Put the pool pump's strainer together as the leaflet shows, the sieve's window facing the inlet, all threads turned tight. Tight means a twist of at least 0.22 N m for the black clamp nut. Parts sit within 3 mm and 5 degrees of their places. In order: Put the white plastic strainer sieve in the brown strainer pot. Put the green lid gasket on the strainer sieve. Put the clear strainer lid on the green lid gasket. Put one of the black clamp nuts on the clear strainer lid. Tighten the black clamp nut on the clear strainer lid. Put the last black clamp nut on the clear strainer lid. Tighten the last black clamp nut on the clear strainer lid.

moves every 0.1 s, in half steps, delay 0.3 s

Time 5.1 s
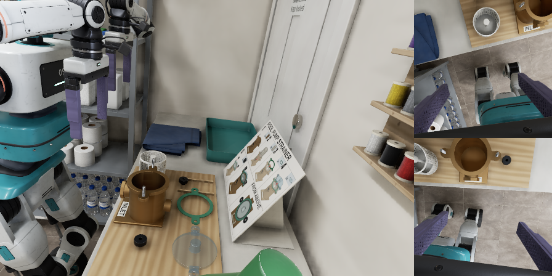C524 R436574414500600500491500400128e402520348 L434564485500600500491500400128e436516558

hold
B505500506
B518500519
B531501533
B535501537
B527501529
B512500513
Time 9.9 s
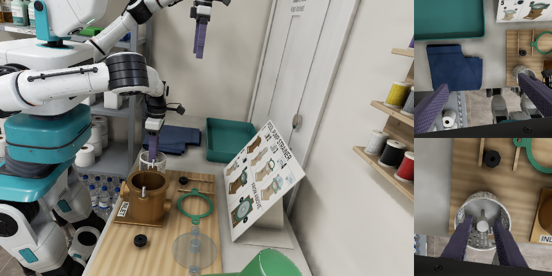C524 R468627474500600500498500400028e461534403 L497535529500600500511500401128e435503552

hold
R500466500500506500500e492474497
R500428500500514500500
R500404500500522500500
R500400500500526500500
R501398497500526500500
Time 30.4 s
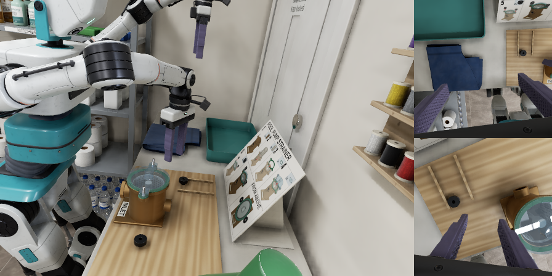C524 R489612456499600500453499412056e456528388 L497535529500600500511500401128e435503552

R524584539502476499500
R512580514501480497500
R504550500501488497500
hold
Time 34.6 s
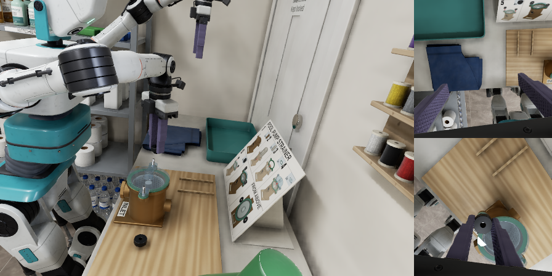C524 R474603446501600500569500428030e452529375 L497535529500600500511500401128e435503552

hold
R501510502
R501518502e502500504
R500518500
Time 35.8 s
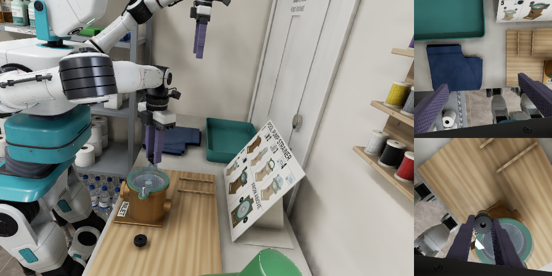C524 R473610445500600500572500431030e452532373 L497535529500600500511500401128e435503552

hold
R500504500500546500500
R500504500500592500500e496484504
R500504500500610500500
R500504500500612500500
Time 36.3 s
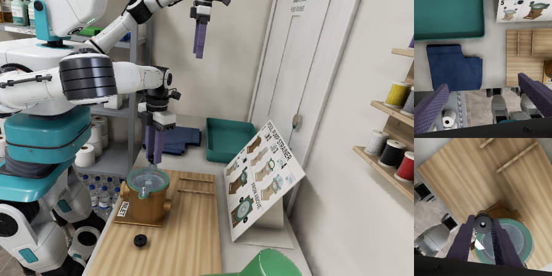C524 R473611445500600500570500428030e452532373 L497535529500600500511500401128e435503552

R500504500501612502500e495480507
R500504500501612502500
R498504501500612500500
R500502500500612500500e493478508
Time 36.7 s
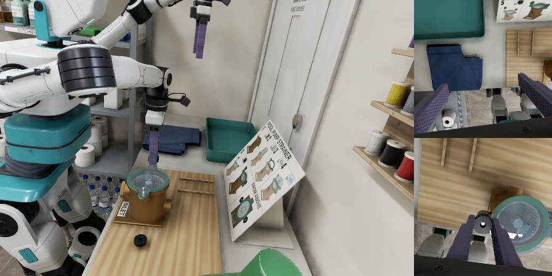C524 R473611445500600500496500400030e451529374 L497535529500600500511500401128e435503552

R500502500501612502500
R500502500500614500500e492474511
R500502500502612499500
R501502502502612499500
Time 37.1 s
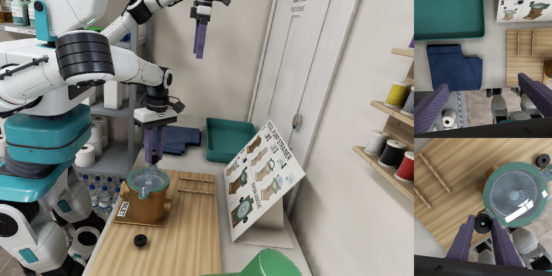C524 R473611445500600500423500436030e450524376 L497535529500600500511500401128e435503552

R501502502502612499500e489472514
R501502502502610499500
R500502500502610499500
R500502500502612499500e487470518
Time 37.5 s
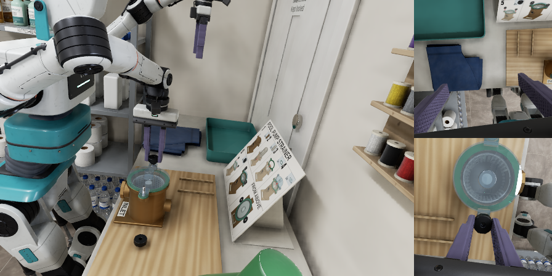C524 R473611445500600500401500515030e448519378 L497535529500600500511500401128e435503552

R500502500502612499500
R500502500502610499500
R500502500502610499500e492486511
R500502500500612500500e497496504
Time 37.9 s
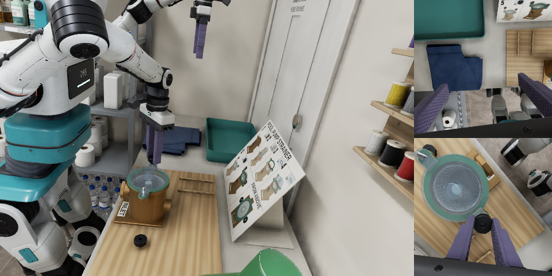C524 R473611445500600500444500583030e446513382 L497535529500600500511500401128e435502552

R500502500500612500500e500500500
R500502500502610499500e499502498
R500502500500610500500e501502497
R500502500500612500500e496496502
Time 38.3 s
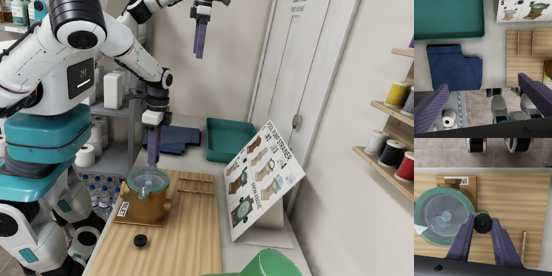C524 R473611445500600500524500597030e444509384 L497535529500600500511500401128e435503552

R500502500502610499500
R500502500500602500514
R500502500500566500500
hold
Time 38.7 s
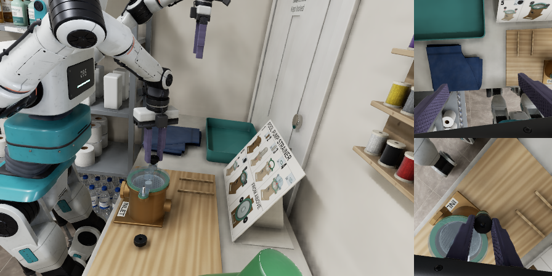C524 R473611445500600500588500547030e444509385 L497535529500600500511500401128e435503552

hold
hold
hold
hold
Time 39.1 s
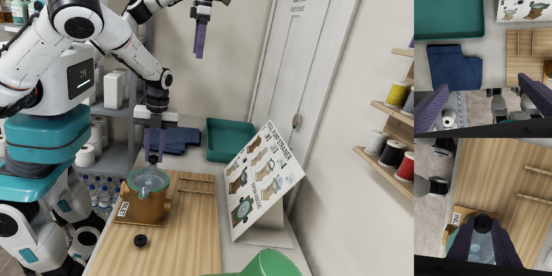C524 R473611444500600500600500510041e441505388 L497535529500600500511500401128e435503552

hold
R500500500500456500500
R500500500500414500500
R502500499500398500500
R502500499500396500500
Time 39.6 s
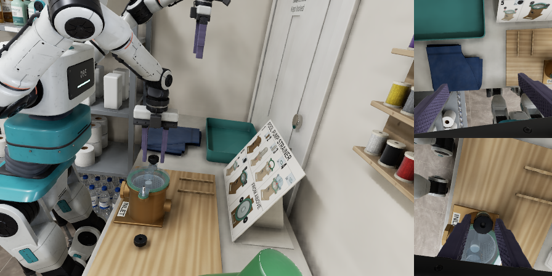C524 R473611445500600500599500514044e442505388 L497535529500600500511500401128e435503552

R500502500500394500500
R498502501499396498500
R500500500502396499500e510522484
R500500500500396500500
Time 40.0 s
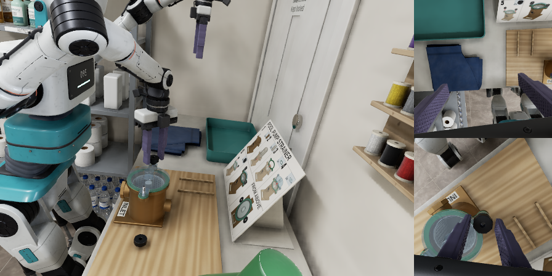C524 R473611444500600500561500579044e445512382 L497535529500600500511500401128e435503552

R500502500500396500500
R498502501500396500500
R500500500500396500500
R500500500500396500500e506520490
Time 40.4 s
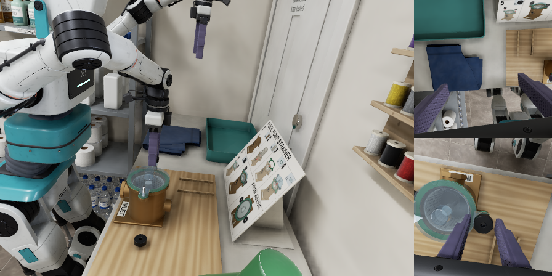C524 R473611444500600500488500599044e448517379 L497535529500600500511500401128e435502552

R500502500500396500500
R500502500500396500500
R500500500500396500500
R500500500500396500500e504516494
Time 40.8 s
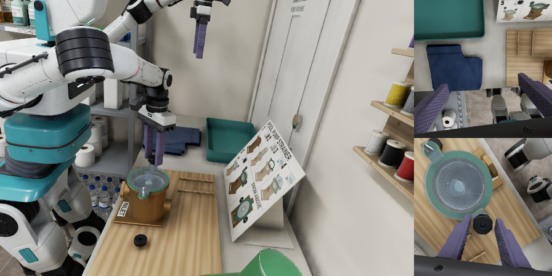C524 R473611444500600500421500561044e450523376 L497535529500600500511500401128e435503552

R500502500500396500500
R501500502500396500500
R500500500500396500500
R500500500500396500500e504514496
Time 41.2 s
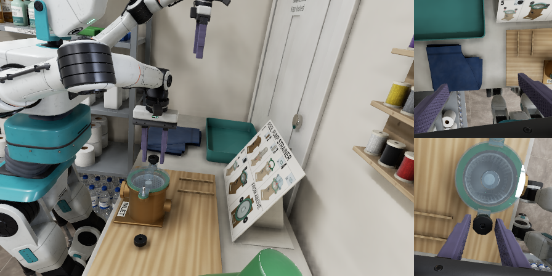C524 R473612444500600500401500488044e451527374 L497535529500600500511500401128e435503552

R500500500500396500500
R500500500500396500500
R500502500500396500500e504514498
R500500500499396498500
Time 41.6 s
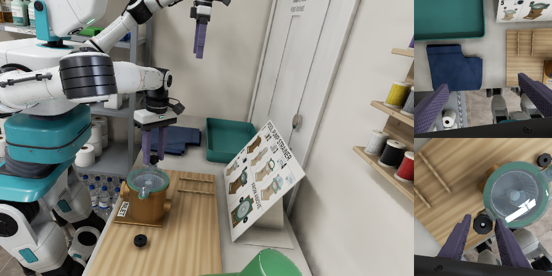C524 R473611445500600501438501421044e452532373 L497535529500600500511500401128e435503552

R500500500499396498500
R500500500500396500500
R500500500498394501500e504508503
R500500500499402498500
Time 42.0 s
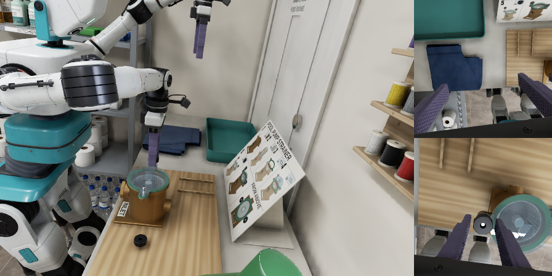C524 R473612445500600500512500401044e453535372 L497535529500600500511500401128e435503552

R500500500499440498500
R500500500500478500500
hold
R500500500500502500476
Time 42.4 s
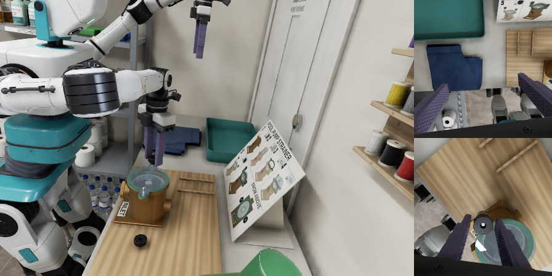C524 R473611445501600500575500434044e454538372 L497535529500600500511500401128e435503552

hold
hold
hold
hold
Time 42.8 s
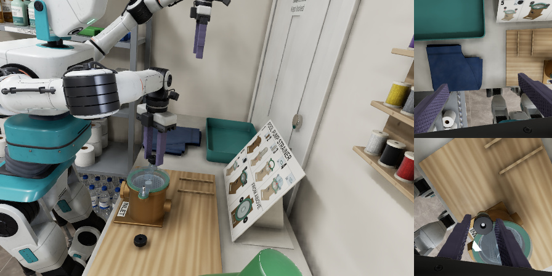C524 R473612445500600500577500437044e454538372 L497535529500600500511500401128e435503552

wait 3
R500500500500546500500
R500500500500592500500
R500500500500608500500e497484504
R500500500501608502500
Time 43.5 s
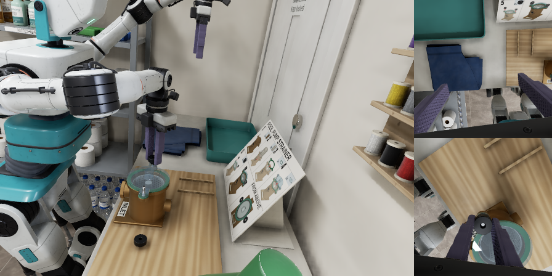C524 R473612445500600500575500433030e454538372 L497535529500600500511500401128e435503552

R500500500501610502500e496480504
R500500500500610500500
R500500500500610500500
R500500500503610501500
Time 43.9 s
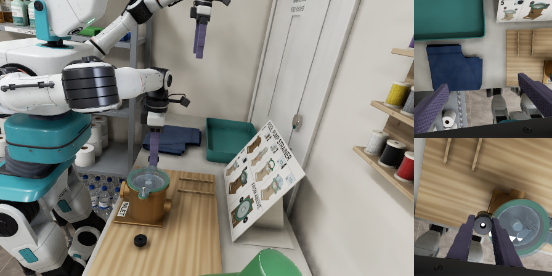C524 R473612445500600500504500400030e453536372 L497535529500600500511500401128e435503552

R500500500502610499500e495482503
R500500500500610500500
R500500500502610499500
R500500500502610499500e493480504
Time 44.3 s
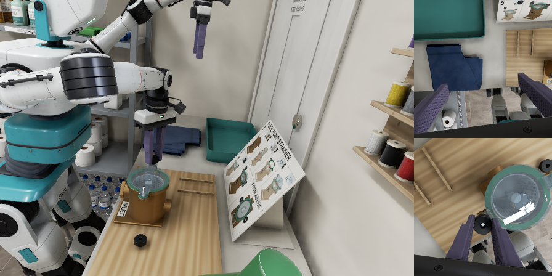C524 R473612444500600500429500430030e452532373 L497535529500600500511500401128e435503552

R500500500502610499500
R500500500502610499500
R500500500502610499500e491476509
R500500500502610499500
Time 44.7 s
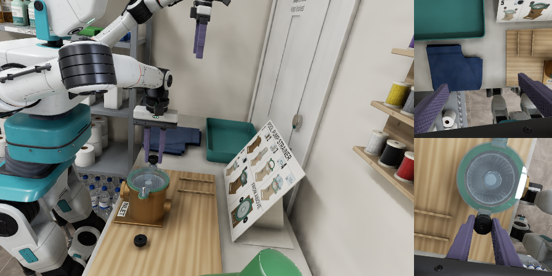C524 R473612444500600500400500505030e451528374 L497535529500600500511500401128e435502552

R500500500502610499500
R500500500500610500500
R500500500500610500500e491472513
R500500500502610499500
